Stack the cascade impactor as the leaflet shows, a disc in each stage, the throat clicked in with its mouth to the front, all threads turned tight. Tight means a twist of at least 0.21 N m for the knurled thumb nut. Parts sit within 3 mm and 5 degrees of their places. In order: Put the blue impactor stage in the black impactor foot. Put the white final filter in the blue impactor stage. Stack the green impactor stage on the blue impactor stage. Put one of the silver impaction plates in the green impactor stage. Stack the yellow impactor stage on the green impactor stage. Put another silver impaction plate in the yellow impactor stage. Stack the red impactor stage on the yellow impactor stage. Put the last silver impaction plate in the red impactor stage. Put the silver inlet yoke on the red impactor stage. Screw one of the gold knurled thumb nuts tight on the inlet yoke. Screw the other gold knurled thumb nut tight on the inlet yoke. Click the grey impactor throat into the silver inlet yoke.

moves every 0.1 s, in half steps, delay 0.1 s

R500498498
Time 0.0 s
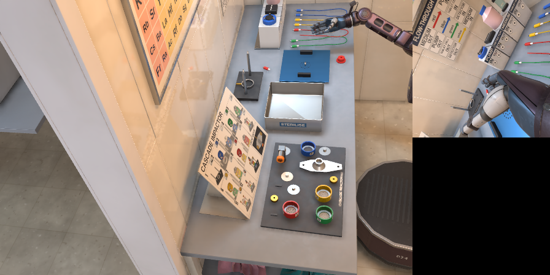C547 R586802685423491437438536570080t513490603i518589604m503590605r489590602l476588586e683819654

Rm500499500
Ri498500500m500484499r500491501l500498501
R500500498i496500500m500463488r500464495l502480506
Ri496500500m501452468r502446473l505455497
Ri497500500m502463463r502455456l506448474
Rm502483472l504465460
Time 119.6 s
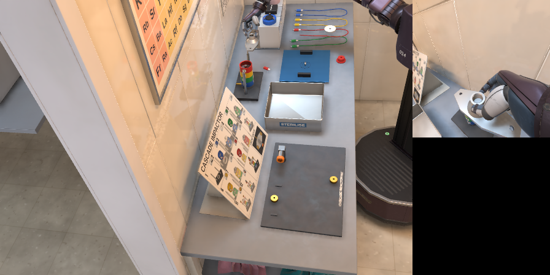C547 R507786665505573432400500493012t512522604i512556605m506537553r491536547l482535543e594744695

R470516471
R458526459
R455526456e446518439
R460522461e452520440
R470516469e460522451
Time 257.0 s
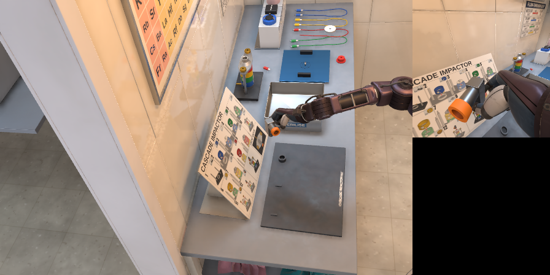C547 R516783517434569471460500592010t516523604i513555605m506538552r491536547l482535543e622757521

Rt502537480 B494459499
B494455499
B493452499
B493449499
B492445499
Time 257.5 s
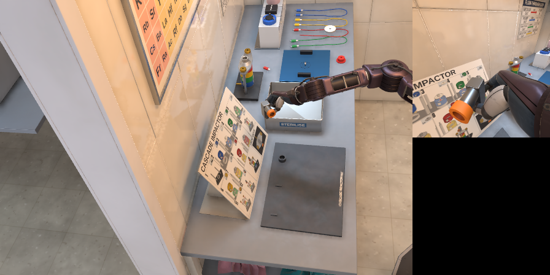C547 R514783542434570471460500592010t514523604i513555605m506538552r491536547l482535543e620757543

B492442499
B491440499
B491439499
B491437499
B491435499
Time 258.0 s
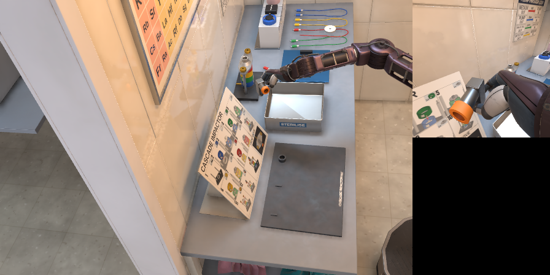C547 R511783574434569472460500592010t514523604i513555605m506538552r491536547l482535543e617757574

B490434498
Rt502537481 B490434498
B490434499
B491435499
B491436499
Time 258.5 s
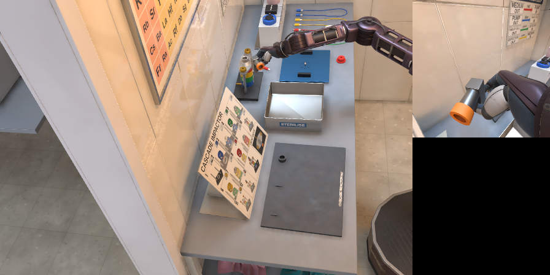C547 R509783610434569472461500592010t512524604i513555605m506538552r491536547l482535543e615757610

B491437498
Rt509536481i508461476 B491440498
B491442499
B492445499
Rt512536481 B492447499
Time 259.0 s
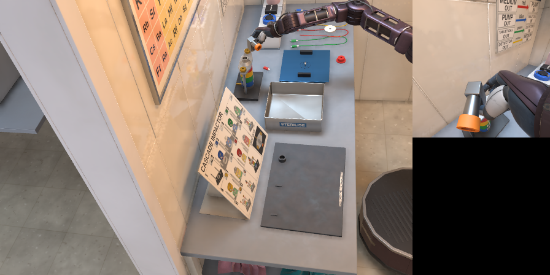C547 R506783641434569472461500592009t506524603i513555605m506538552r491536547l482535543e612757643

B493450499
B493454499
B494458499
Rt511537481i508462477 B495462499
B495467500
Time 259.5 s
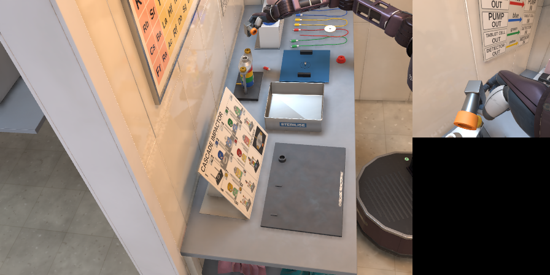C547 R505783671434569473462500592010t509524603i513555605m506538552r491536547l482535543e610757670

B496472500
B496476500
B497481499
B498486499
B499492500
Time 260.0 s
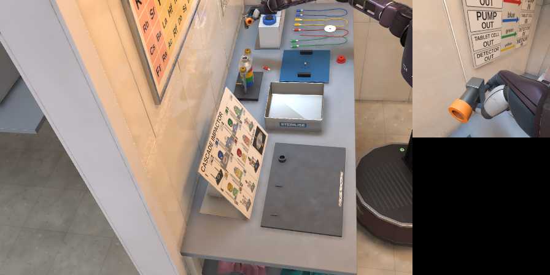C547 R504783685433569473462500592010t515523604i513555605m506538552r491536547l482535543e609757684

hold
hold
hold
Rt502537480
hold
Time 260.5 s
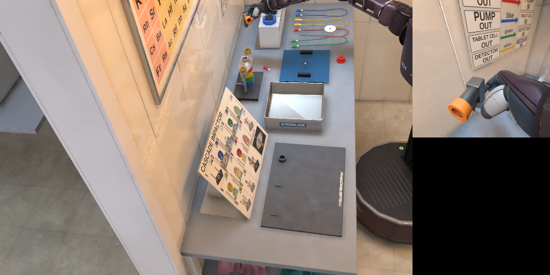C547 R503783687433569473462500592010t516524604i513555605m506538552r491536547l482535543e609757686

hold
hold
R501500486500492500500
R499502474500484500500
R499504464500474500500
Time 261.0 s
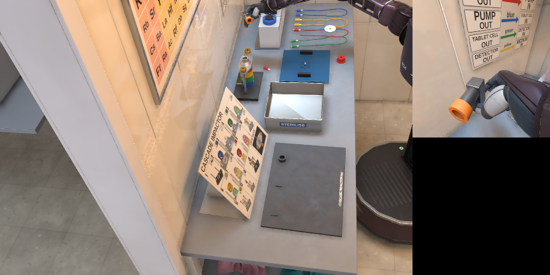C547 R503783687434569471460500592010t515524604i512555605m506538552r491536547l482535543e609757686

R497506454500468500500
R496508448500466500500
R496508446500464500500
R496508446500464500500t502537481i508461477
R496506446500464500500
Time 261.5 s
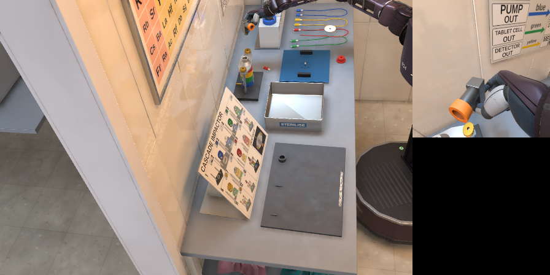C547 R502785675444570455437500578010t515524604i512555605m506538552r491536547l482535543e609758686

R496506444500462500500
R496506446500462500500
R496508446500462500500
R496506444500464502500
R496508444500464500500
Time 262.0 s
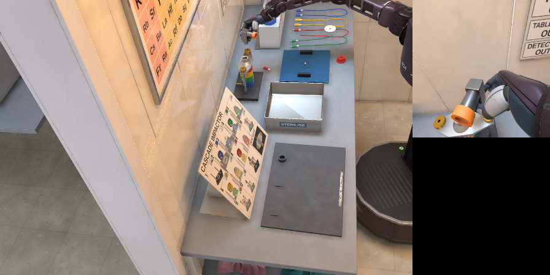C547 R501787662460570441417500556010t512524604i513555605m506538552r491536547l482535543e605759683

R496508444500464500500
R497508450500466500500
R498506458500472502500
R500504467500478500500t509536481i508461476
R501504473500484500500
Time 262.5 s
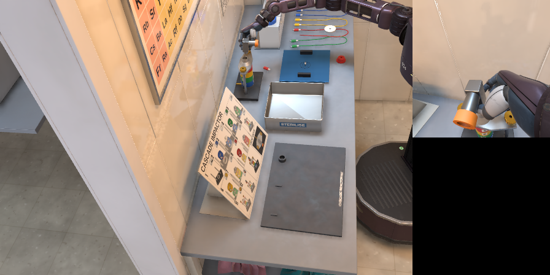C547 R500790648481570431404500527010t509524604i513555605m506538552r491536547l482535543e598763678

R501500486500490500500e490500492
Re497496496
hold
hold
hold
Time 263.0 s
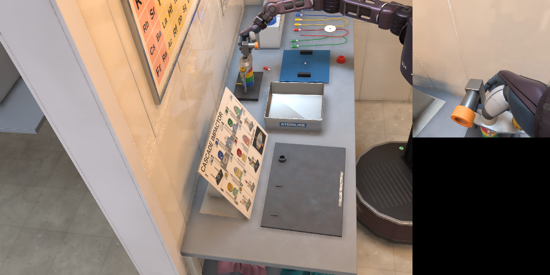C547 R500791645486570429402500519010t512524604i513555605m506538552r491536547l482535543e596763675

R502498498
R502498500498502500500
R496504513496506499500
R493512526493508495500
R492518522493508495500
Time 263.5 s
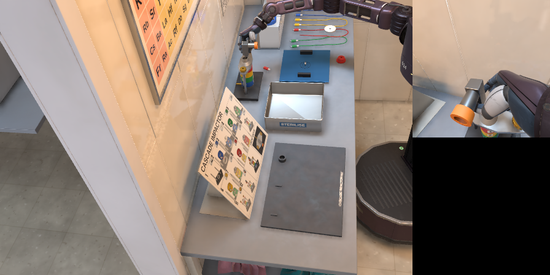C547 R499791646485569429402501521010t512524604i513555605m506538552r491536547l482535543e596764675

R496518511
R500510502
hold
hold
hold
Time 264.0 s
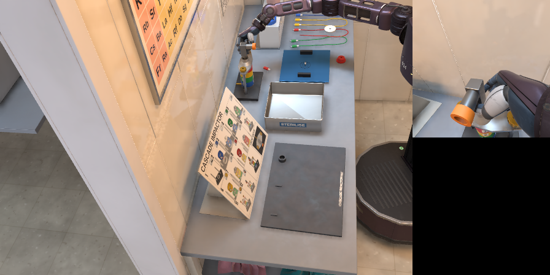C547 R498795649484567427403504524010t512524604i513555605m506538552r491536547l482535543e595766674

R504498499
R504504499501498504500
R504508499501496504500
R502510500
R502510498500496500500
R504510497500496500500
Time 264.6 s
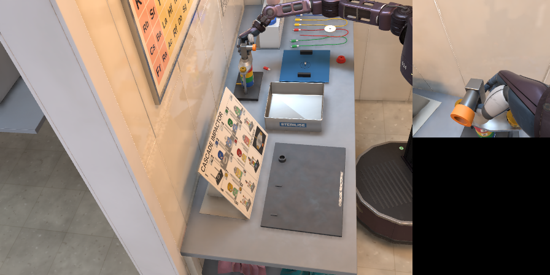C547 R498797649485567427403502522010t512524604i513555605m506538552r491536547l482535543e595767674

R504508497500496500500
R504508497500494500500
R502508498
R502506498
R504508499
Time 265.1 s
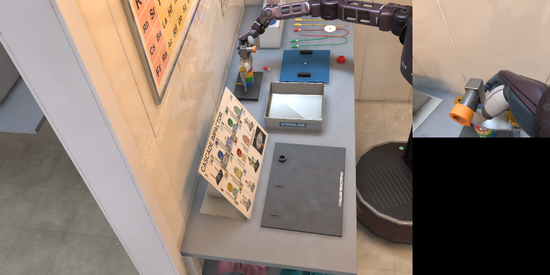C547 R498799649487566426402502519010t513524604i513555605m506538552r491536547l482535543e593769672

hold
R502506498
hold
hold
hold
R504506497
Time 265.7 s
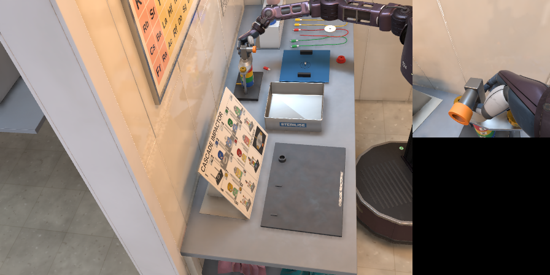C547 R498800649487566426402501519010t514523604i513555605m506538552r491536547l482535543e593769671

R504506497502502500500
R504510497
R504512497
R502516498
R502520498
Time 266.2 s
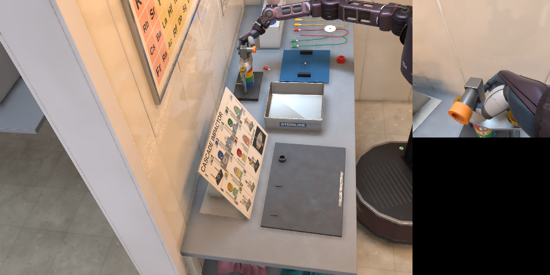C547 R498800649486566426402501520010t514524604i513555605m506538552r491536547l482535543e594769672

R502522498
R502526498
R501528496
R501528496i508461477
R501528496501500496500
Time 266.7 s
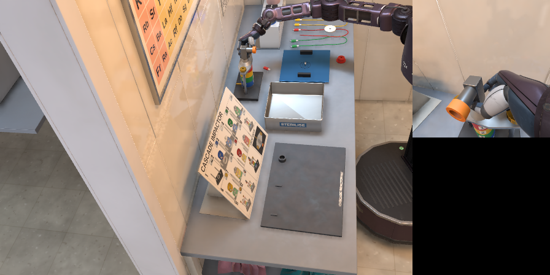C547 R498801649485566426402500520010t518524604i513556605m506538552r491536547l482535543e594770672

hold
hold
R501506494
R501490494
R499484494
